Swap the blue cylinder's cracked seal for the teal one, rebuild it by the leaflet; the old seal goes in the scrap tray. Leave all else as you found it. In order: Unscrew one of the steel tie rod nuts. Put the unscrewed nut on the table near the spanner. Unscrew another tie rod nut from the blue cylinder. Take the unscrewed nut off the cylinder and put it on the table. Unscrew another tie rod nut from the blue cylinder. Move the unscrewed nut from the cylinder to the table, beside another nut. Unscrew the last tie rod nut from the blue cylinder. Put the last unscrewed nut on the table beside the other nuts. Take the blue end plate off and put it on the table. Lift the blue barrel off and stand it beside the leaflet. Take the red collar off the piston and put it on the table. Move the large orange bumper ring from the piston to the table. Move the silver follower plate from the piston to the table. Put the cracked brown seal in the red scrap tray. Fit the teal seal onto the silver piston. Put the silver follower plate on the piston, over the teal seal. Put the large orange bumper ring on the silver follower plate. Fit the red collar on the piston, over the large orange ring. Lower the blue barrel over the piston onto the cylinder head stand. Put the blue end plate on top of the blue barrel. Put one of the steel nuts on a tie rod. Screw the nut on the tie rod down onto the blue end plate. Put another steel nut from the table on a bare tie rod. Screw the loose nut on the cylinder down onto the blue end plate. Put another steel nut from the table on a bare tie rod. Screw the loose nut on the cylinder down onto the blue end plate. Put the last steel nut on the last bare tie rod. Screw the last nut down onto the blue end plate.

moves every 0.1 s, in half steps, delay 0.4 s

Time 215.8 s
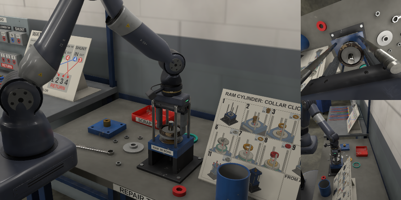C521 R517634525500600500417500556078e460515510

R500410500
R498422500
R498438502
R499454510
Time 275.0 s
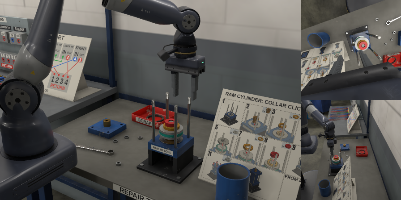C521 R528601511500600500417500556056e450508501

R557540420
R553552428498500498500
R548564435
R537578449
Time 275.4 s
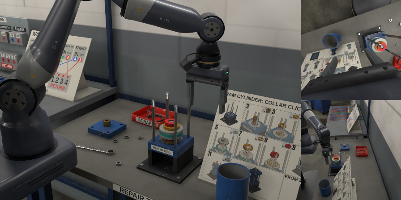C521 R541603492499600501417499556092e462515495

R526584464
R513576479
R505566490
R500548498
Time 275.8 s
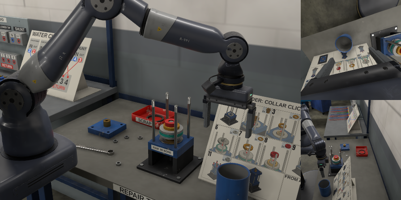C521 R553615476499600500417499556110e474526487

R498532500
R498516500
hold
hold
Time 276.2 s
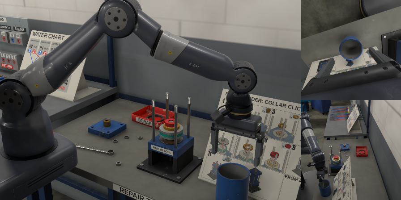C521 R557632470500600500417500556110e482536484

hold
hold
hold
hold
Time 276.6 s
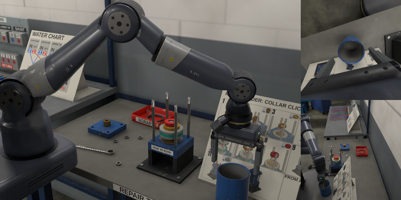C521 R557636470500600500417500556110e483538484

R498498502
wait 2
R498498500
hold
R498500500
R498514500
R496528500
R496538500
R498538500
R498532500
R498522500
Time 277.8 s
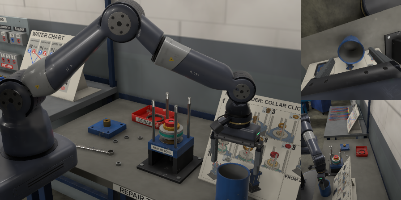C521 R557638470500600500417500556110e484538484

hold
R498502500
hold
R498498500500500500466
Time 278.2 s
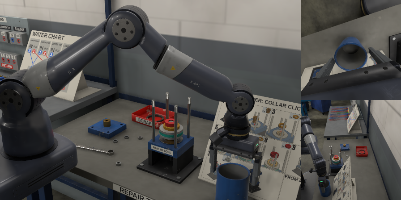C521 R557646470500600500417500556110e486542483

hold
hold
hold
hold
hold
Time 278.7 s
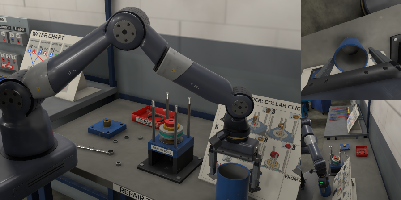C521 R557647470500600500417500556110e486542483

hold
hold
hold
hold
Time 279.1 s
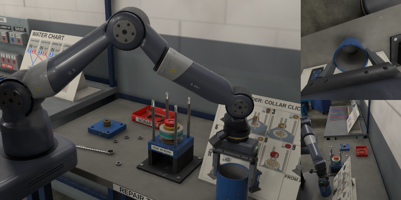C521 R557647470500600500417500556090e486542483

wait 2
R498478500
R498454500
R498426502
R496408504
R493394509
R489390513
R485390521
R480394527
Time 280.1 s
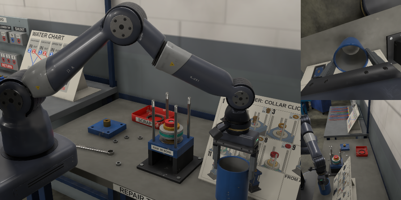C521 R556639470500600500417500556090e484538484

R474398534
R469402542
R461410551
R454418559
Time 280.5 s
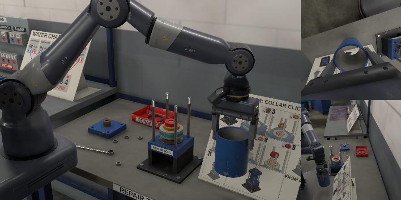C521 R554616473500600500417500556090e476528486

R448430568
R443440576
R439454582
R437466584
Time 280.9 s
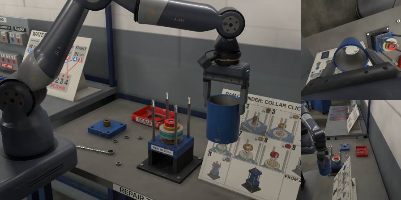C521 R548595482500600500417500556090e466517491

R435478584
R436488586
R441498578
R446506570
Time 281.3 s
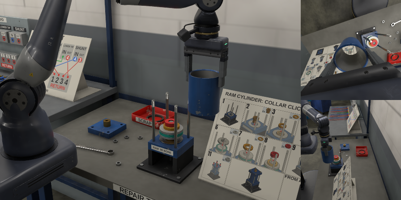C521 R536583499500600500417500556090e453509497

R460510555
R472514538
R485530517
R494550504
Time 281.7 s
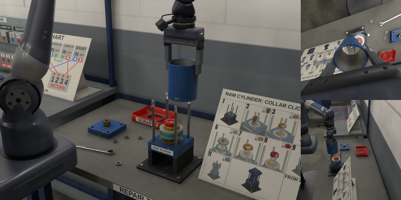C521 R523580517500600499417501556090e442504502

R498570500
R498582498
R498578498
R500566498
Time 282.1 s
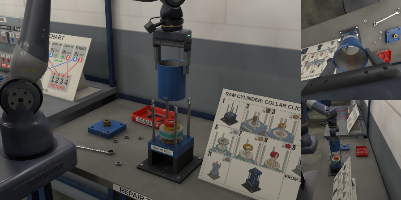C521 R517585526500600500417500556090e438503504

R498548498
R498532498
R498514500
hold
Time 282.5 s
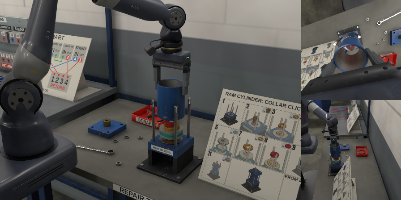C521 R517604526500600500417500556090e445506506

hold
hold
hold
hold
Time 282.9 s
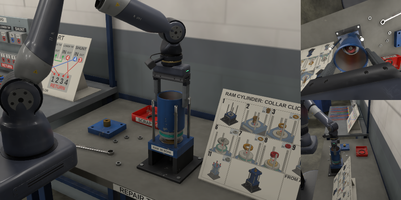C521 R517611526500600500417500556090e447507507

R500496498
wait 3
R498498498
hold
R500498498
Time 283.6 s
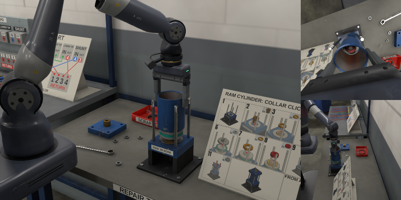C521 R517611526500600500417500556090e447507507

R500502498
R498506498
R498508500
R500508500
R500508500
R498508498
R498506498
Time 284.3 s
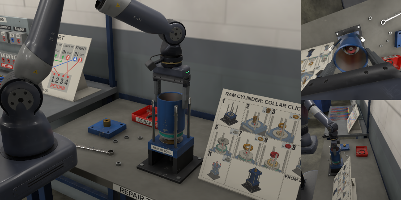C521 R517612525500600500417500556090e448507507

R498506500
R500506500
R500508500
R498508498
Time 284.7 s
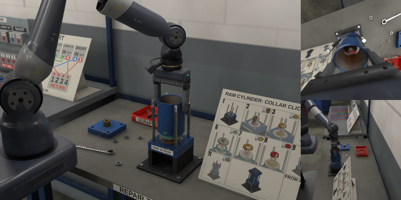C521 R517614526500600500417500556090e449508507

R498506498
R498506500
R498508500
R498508500
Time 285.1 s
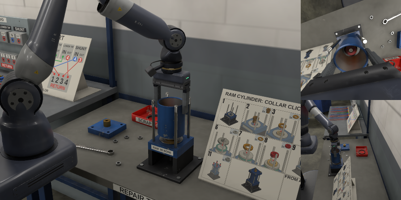C521 R517616526500600500417500556090e450508508

R500506498
R500506498
R498508498
R498508500
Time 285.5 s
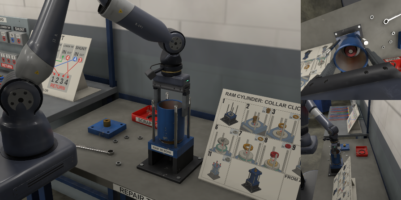C521 R517619526500600500417500556090e451509508

R500506500
R500506500
R498504498
R498502498
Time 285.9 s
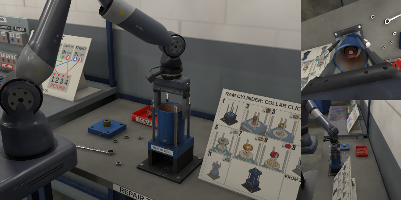C521 R517621525500600500417500556090e453510508

hold
hold
hold
hold
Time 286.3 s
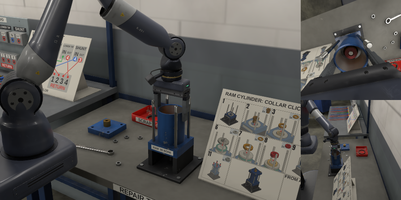C521 R517623526500600500417500556090e454510508

R500496500
hold
hold
hold
R498500498500500500513
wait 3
R500498500
R498486500
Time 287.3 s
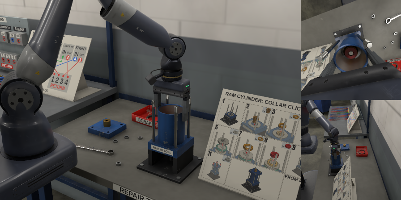C521 R517623526500600500417500556095e454510508

R498468500
R498446500
R498428498
R498428498
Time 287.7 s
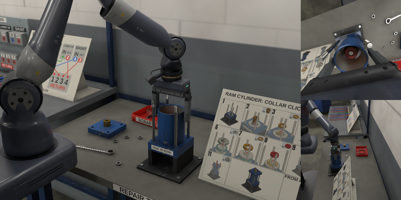C521 R517622526500600500417500556103e454510508

R500438500500500500460
R493456511500500500460
R479476521500500500460
R464488538500500500460
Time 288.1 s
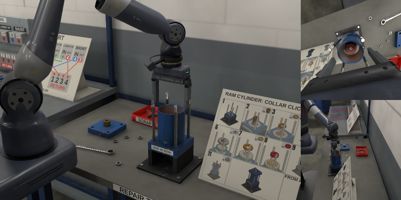C521 R517610525500600500417500556103e448507507

R451494553500502500462
R440498564
R431502573
R429506577
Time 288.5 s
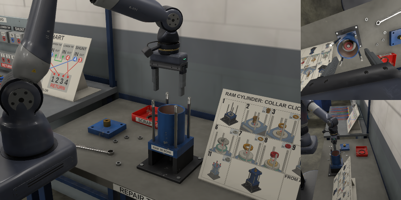C521 R514602529500600500417500556080e442505506

R427510577
R427516577
R429520577
R431526577
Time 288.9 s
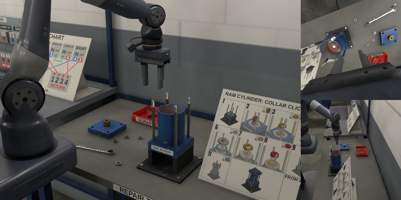C521 R501601544501600499417501556046e435502509

R429530575
R431536573
R435542572
R440552566
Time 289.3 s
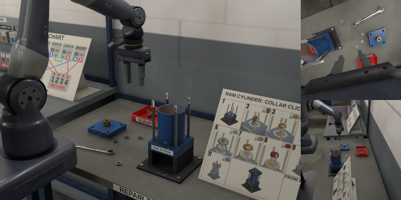C521 R485605561501600499417501556046e430502514

R442560564
R448568558
R453576551
R463584541
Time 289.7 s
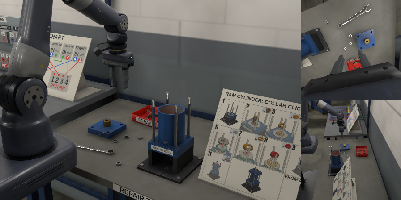C521 R469616579501600499417501556046e429505525

R472592530
R483586519
R491572509
R496554502
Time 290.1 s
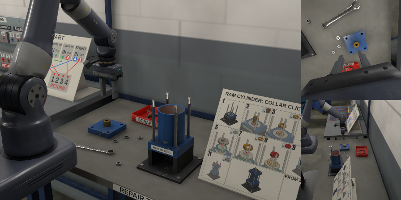C521 R459630590501600499417501556046e430510536

R500538498
R502520498
hold
R500500498
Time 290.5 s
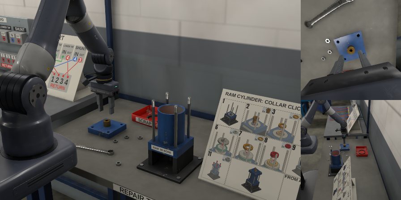C521 R456648594500600499417501556046e434519549

hold
hold
R500512498
R500524498
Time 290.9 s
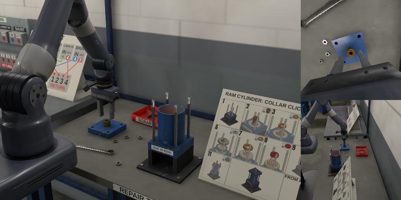C521 R456652594500600500417500556046e435522552

R500530498
R500528498
R500524498
R500518498
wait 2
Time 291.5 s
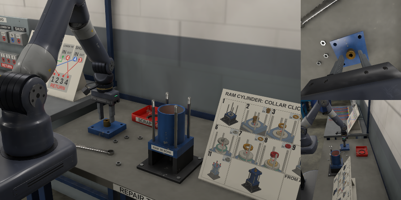C521 R456656594500600500417500556046e436525555

R500498498500500500470
hold
hold
hold
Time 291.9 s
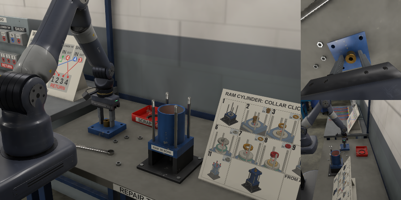C521 R456660594500600500417500556046e437527557

hold
hold
hold
hold
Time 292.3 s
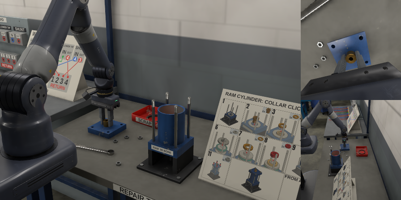C521 R456660594500600500417500556030e437527557

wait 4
R500480498
R502458498
R502432498502500500500
R504412494
R509400489
R515396485
R522400476
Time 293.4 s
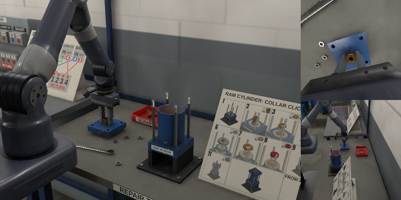C521 R456657594500600499417501556030e436525555

R528402468
R535408460
R539414455
R547420449
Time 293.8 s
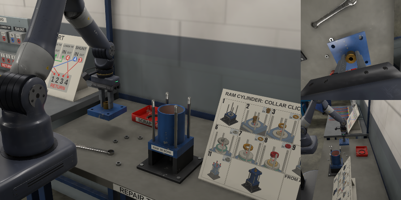C521 R458637592500600500417500556030e432514543

R552426444
R556432440
R558440436
R560446434
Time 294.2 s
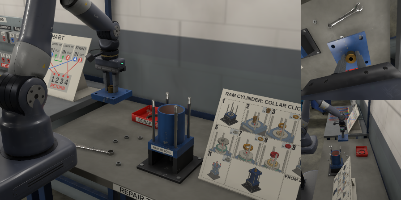C521 R465618584500600500417500556030e429506528

R563450430
R565456430
R565464428
R567468425
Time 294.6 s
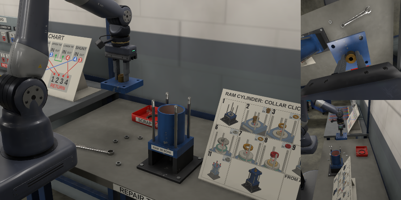C521 R476604571500600500417500556030e427502517

R569472425
R569476423
R569482423
R565488430
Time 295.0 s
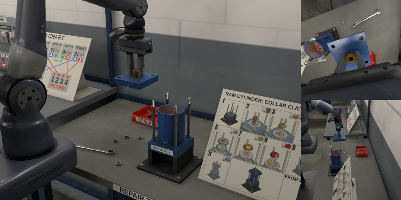C521 R492595553500600500417500556030e429501509

R560494436
R549500447
R537506459
R522514474
